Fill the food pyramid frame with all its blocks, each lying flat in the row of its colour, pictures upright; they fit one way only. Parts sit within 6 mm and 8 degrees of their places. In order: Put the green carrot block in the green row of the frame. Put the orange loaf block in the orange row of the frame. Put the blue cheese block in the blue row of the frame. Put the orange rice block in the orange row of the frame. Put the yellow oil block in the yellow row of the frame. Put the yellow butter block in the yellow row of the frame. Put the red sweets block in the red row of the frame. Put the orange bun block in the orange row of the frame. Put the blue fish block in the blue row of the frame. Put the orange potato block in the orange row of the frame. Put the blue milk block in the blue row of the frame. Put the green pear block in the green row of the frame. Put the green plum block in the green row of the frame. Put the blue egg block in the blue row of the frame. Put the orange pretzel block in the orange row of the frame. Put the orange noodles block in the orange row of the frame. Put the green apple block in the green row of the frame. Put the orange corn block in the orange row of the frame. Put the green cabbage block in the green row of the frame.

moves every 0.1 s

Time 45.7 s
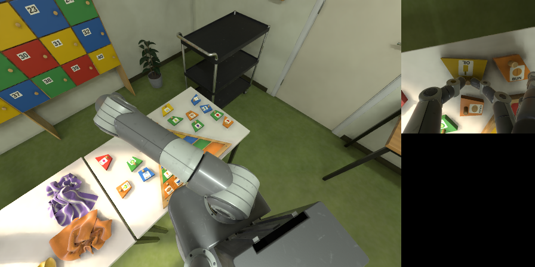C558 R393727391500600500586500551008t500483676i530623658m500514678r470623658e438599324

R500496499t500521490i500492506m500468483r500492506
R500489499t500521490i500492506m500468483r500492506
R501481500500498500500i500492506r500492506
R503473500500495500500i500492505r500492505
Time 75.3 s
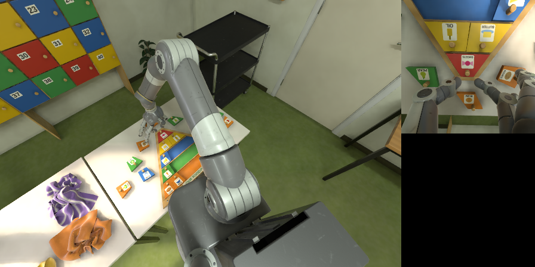C558 R433717394500600500427500432027t500473676i530607670m500524678r470609669e482572353

R470485521500499500500i500516489r500513490
R463493526500498500500i500512491r500509492
R460498529r500505496
R461501528500499500500r500503497
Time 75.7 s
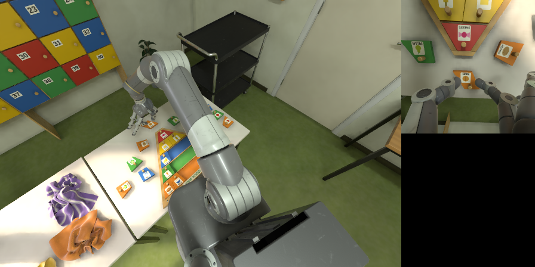C558 R416713406500600499428500431030t500472676i530624658m500526678r470620661e476581355

R466504524i500501499
R477510516501499501500r500505496
R488514509r500503497
R496513504
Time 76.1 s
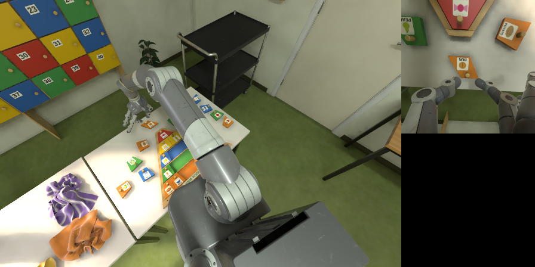C558 R407717412500600499429499430030t500472676i530624657m500526678r470620661e469596356

R499511501r500505496
R500506500r500505496
hold
Rr500504496
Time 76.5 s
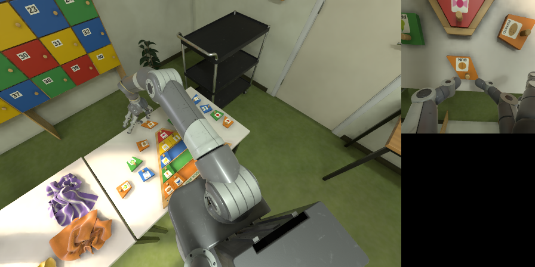C558 R407719412500600500429500430030t500472676i530624657m500526678r470623658e469598356

Rr500502498
R500501500t500504500m500496500
R500505500
R500510500t500504500m500495500
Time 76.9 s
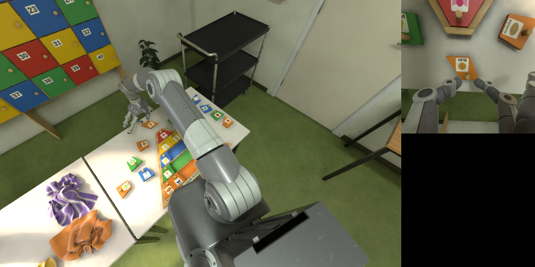C558 R407721412500600500429500430024t500475676i530624657m500523678r470625657e469598356

R500513500t500504500m500495500
R500514500t500504500m500495500
R501512500t500504500m500495500
R501507500t500504500m500495500
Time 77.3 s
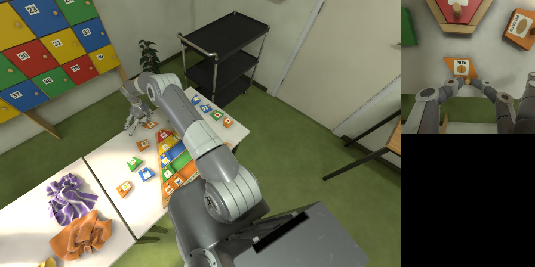C558 R407726412500600500429500430015t500479676i530624657m500517678r470625657e468603356

Rt500504500m500495500
R500500500t500504500m500495500
Rt500500501m500499499
Rt500507497i500497502m500487494r500497503
Rt500515493i500494505m500476488r500493506
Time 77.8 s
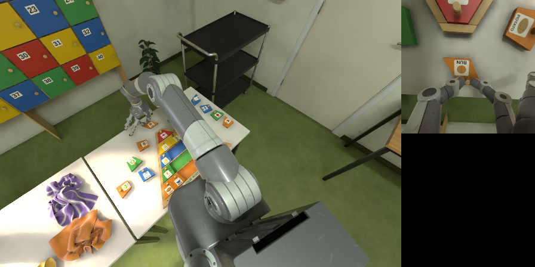C558 R407727412500600500429500430010t500481676i530624658m500514678r470624657e468603356

Rt500521490i500493506m500469484
R500499500i500492506r500492506
R500493500t500520491i500492506r500492506
R501485500i500492506r500492506
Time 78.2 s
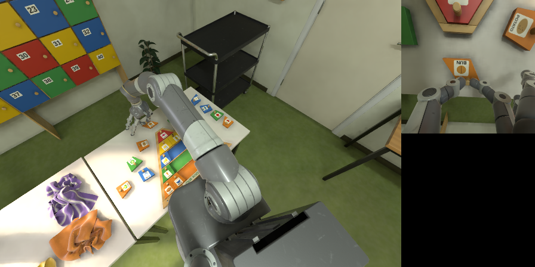C558 R407726412500600500429500430007t500483675i530614665m500512677r470615665e468602356

R505477498i500492505r500492505
R512473495i500492505r500492505
R527475490i500492505r500492505
R542481484i500492505r500492505
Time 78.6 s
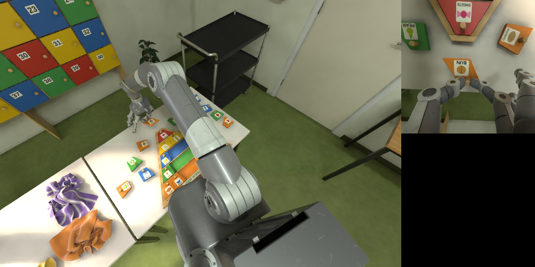C558 R414715410499600500429500430007t500483675i530605671m500512677r470605671e474589356

R554490479
R560497476499501500500
R562500476
R562499476
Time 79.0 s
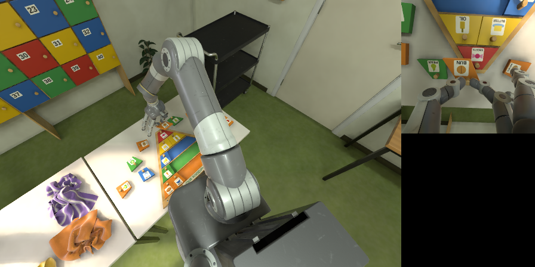C558 R439713400499600500428499430007t500483675i530599675m500512677r470600675e488571355

R562500475
R562500476
R562500476
R562500476
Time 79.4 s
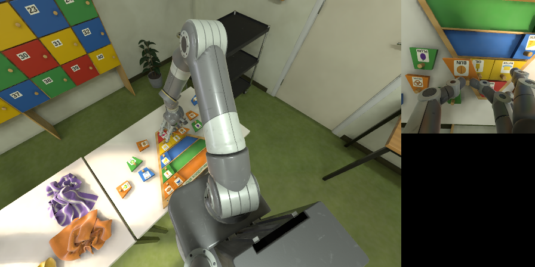C558 R463713391499600500428499431007t500483675i530599675m500512677r470600675e502559352

R561500476499501500500
R561500476
R562500476
R561500476
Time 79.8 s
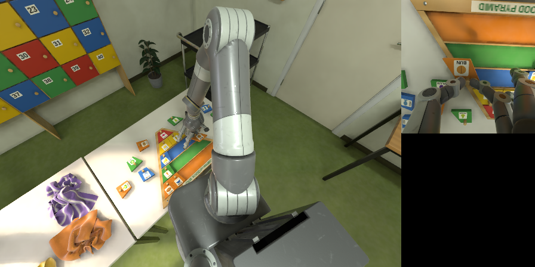C558 R493713379499600500428499431007t500483675i530599675m500512677r470600675e517552348

R557501477
R551504480
R535510487499501500500
R519515493
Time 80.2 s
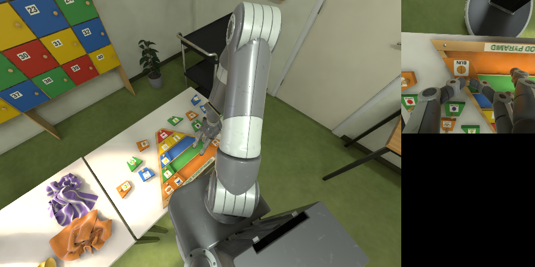C558 R514715371498600499427498432007t500483675i530599675m500512677r470600675e528551347

R507516497499500499500
R502513499
R500507500
hold
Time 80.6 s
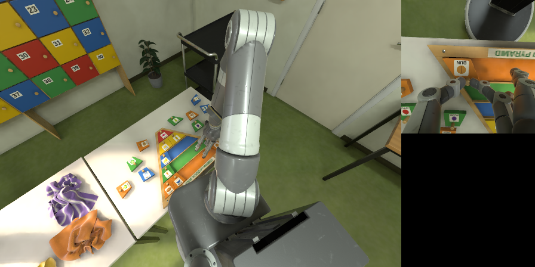C558 R517721370499600498427498431007t500483675i530599675m500512677r470600675e528555350

hold
hold
R501500500501500499500
R501501501502499498500
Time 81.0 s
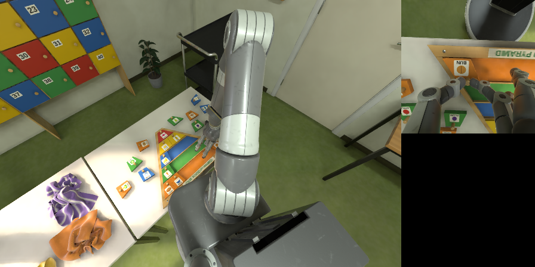C558 R517721370499600499427499432007t500483675i530599675m500512677r470600675e526555350

R499502501
R500504500501500499500
R501505500
R500505500
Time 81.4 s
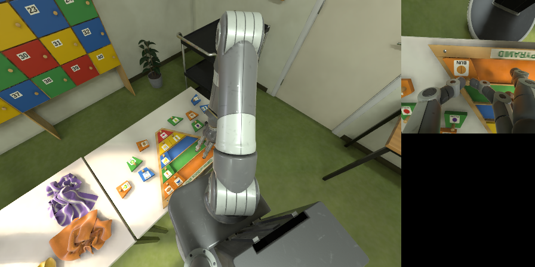C558 R517722370501600501428501431007t500483675i530599675m500512677r470600675e522556351

R500505500
R501505501
R501504501
hold
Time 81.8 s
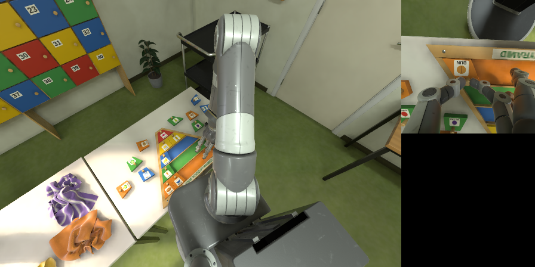C558 R517724370501600501428501431007t500483675i530599675m500512677r470600675e521558353

hold
R500500500t500519492m500474487
Rt500509497m500488495
Rt500499500m500500501
Rt500498500m500501500
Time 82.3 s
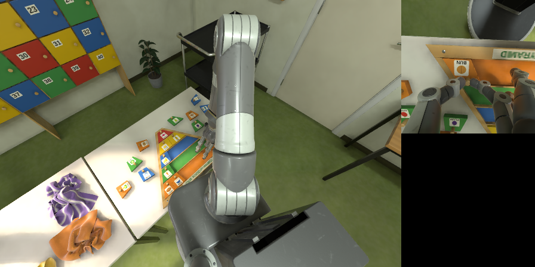C558 R517724370501600501428501431008t500482676i530599675m500513678r470600675e521558353

R500495500t500497500m500502500
R500488501t500497499m500503499
R500480504500503500500t500491500i500509494m500510500r500509494
R499477510500508500500t500493500i500515491m500510500r500514491
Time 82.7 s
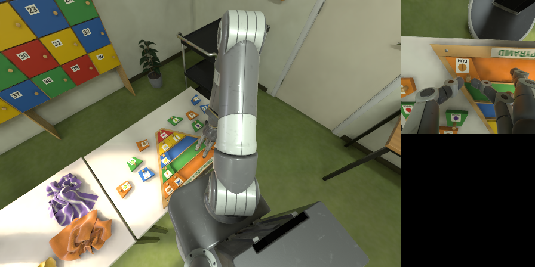C558 R517719371501600501426501432017t500478675i530601674m500518677r470601674e523554350

R499480526500518500500i500520487r500515490
R498486542499528501500i500514490r500516489
R498493553499535501500i500507494r500512491
R498498557500539500500i500505496r500508493
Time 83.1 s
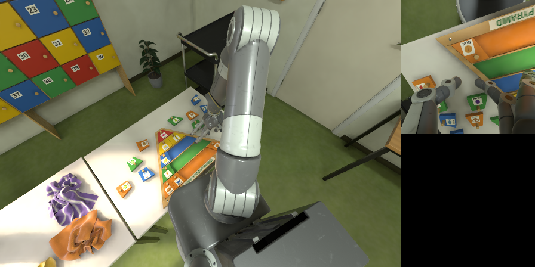C558 R516713388501600500406501466029t500473675i530618663m500525677r470621661e528554349

R496500558500540500500i500505496
R496500558500540500500r500502498
R498500559500539500500i500505496r500503497
R498500558501539500500r500503497
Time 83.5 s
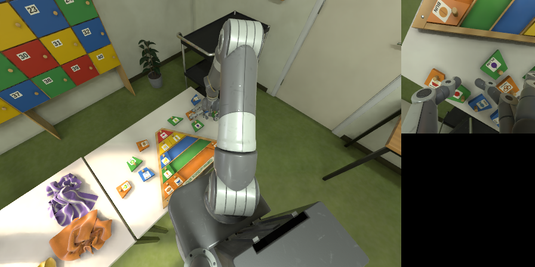C558 R515713413501600499404501527030t500473675i530623659m500525677r470621661e524564357

R497500558501539500500r500505496
R497500557501539500500i500502498r500503497
R498502554501536500500
R498504547502531500500r500505496
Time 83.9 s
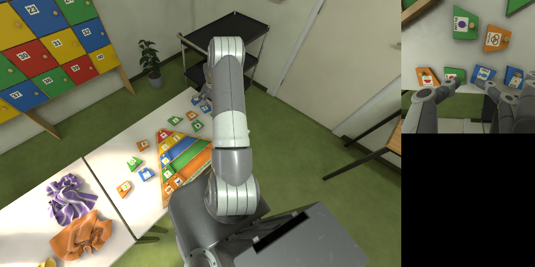C558 R514713438500600498435501576030t500473675i530623659m500525677r470620662e517579365

R498509532502521500500r500503497
R499513517501511500500
R501514506501504500500r500505496
R501511501r500505496
